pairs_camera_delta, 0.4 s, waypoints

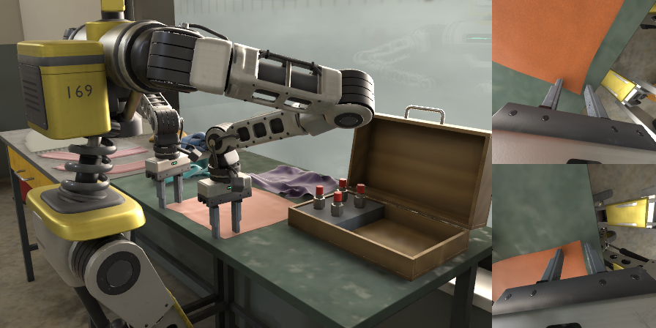R -45 146 1043, 1 96 28, -83 17 -53, 41. L -197 96 1221, 1 96 28, -65 22 -73, 42. Base. Camera 1207, -1 -96 -28

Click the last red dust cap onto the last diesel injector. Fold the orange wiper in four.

R: position x=+0 y=+5 z=+2 rotation rx=-0.3 ry=-0.1 rz=+0.3 grip=-7 | L: position x=+1 y=+2 z=+1 grip=-8 | base forward=+0 left=+0 turn_left=+0.0
